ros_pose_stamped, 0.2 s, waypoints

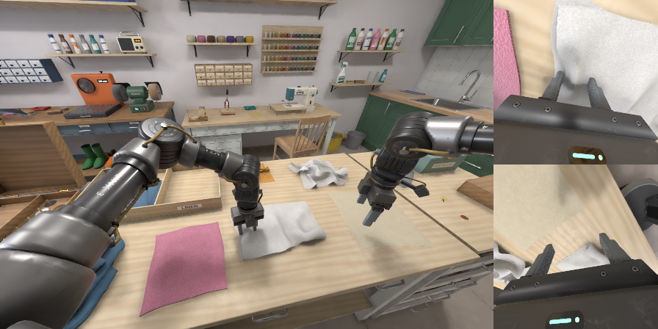R 576 -275 1012, 0 0 -100, -99 11 0, 86. L 511 106 874, 1 0 -100, 50 -86 1, 47. Base. Camera 136 20 1448, 80 19 -57, 23 -97 0
right_pose: {position: {x: 0.5760, y: -0.2755, z: 1.0122}, orientation: {x: 0.667, y: -0.745, z: -0.001, w: 0.001}}
right_gripper: {position: 0.0858}
left_pose: {position: {x: 0.5107, y: 0.1057, z: 0.8742}, orientation: {x: 0.965, y: 0.262, z: 0.002, w: 0.002}}
left_gripper: {position: 0.0466}
base: {forward: 0.0000, left: 0.0000, turn_left: 0.000}

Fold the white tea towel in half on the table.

right_pose: {position: {x: 0.5763, y: -0.2754, z: 1.0121}, orientation: {x: 0.667, y: -0.745, z: -0.001, w: 0.001}}
left_pose: {position: {x: 0.5113, y: 0.1037, z: 0.8730}, orientation: {x: 0.965, y: 0.262, z: 0.002, w: 0.002}}
left_gripper: {position: 0.0436}
